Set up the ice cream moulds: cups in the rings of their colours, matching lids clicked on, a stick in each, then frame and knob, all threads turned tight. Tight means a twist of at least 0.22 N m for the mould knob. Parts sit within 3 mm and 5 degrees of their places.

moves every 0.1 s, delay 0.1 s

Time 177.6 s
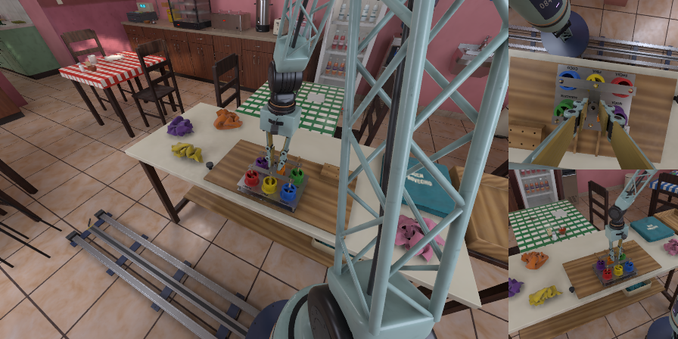C544 R523641394500600500412500547027e533459329 E478544

R500511500
R500505500
R500501500
hold
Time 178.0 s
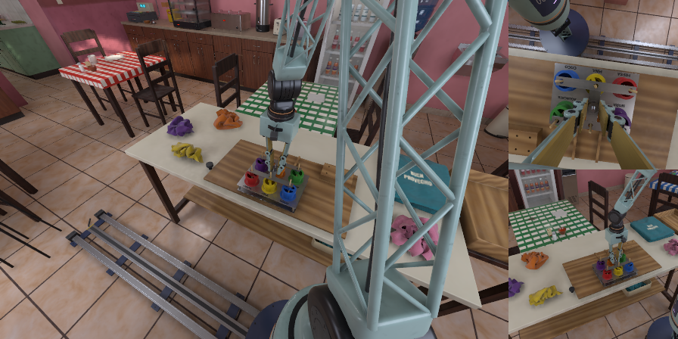C544 R523645394500600500412500547027e533461332 E478544

hold
R500501500500500500515
hold
hold
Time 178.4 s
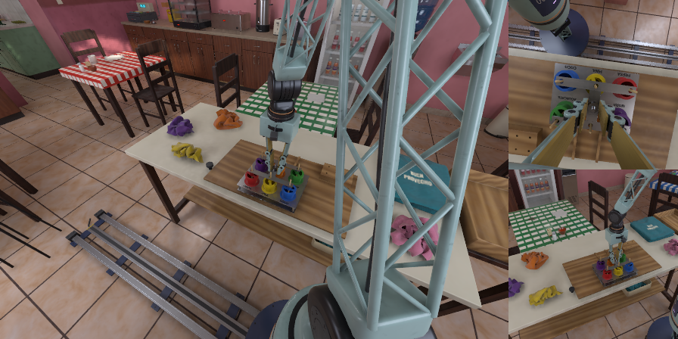C544 R523645394500600500412500547027e533461332 E478544

hold
hold
hold
R500496500
R500489500
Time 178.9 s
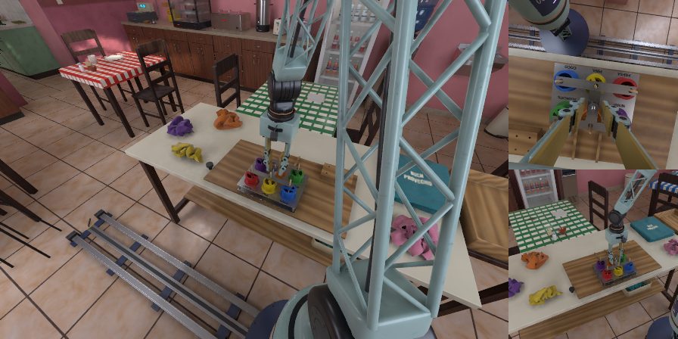C545 R523645394500600500412500547042e533460332 E478544

R497477501
R492464504
R481468508500497500512
R466487514500492500500
